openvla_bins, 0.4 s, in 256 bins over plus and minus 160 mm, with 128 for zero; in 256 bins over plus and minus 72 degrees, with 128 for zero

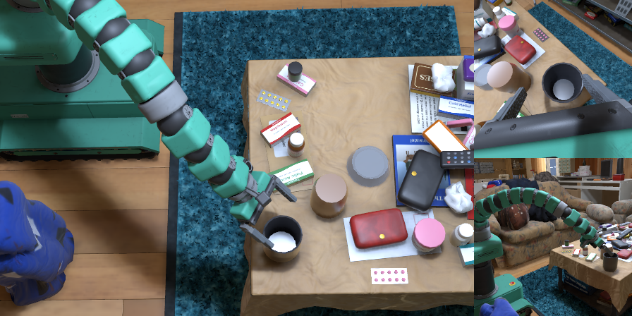R 96 141 1570, 63 56 54, -46 83 -33, 110. Camera 1633, -3 -38 -92

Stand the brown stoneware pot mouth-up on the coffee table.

161 81 142 125 132 123 254
